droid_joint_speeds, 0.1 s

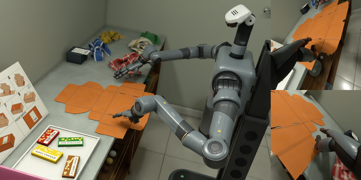R joints 29 63 -40 110 55 -53 23, 599 -222 825, -1 3 -100, 90 43 1, 50, tips 35 82 92, 33 143 97, 6 153 101, -22 145 95. L joints -8 67 -6 135 63 -63 3, 449 260 838, -5 2 -100, -79 61 5, 49, tips 35 -82 91, 33 -143 97, 6 -152 103, -22 -145 97. Torso joints 586. Base. Camera 193 1368 1723, 20 -84 -51, -95 -29 11

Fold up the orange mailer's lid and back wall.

[0.13, -0.10, -0.01, -0.48, 0.69, 0.43, -1.05, 0.48, 0.000, 0.000, 0.000, 0.000, 0.000, 0.000, 0.000, 0.000, 0.000, 0.000, 0.000, 0.000, -0.44, 0.05, 0.29, 0.19, 0.65, 0.20, -1.15, 0.47, 0.000, -0.003, -0.011, 0.000, 0.000, 0.000, 0.000, 0.000, 0.000, 0.000, 0.000, 0.000, 0.000, 0.000, 0.000, 0.00]
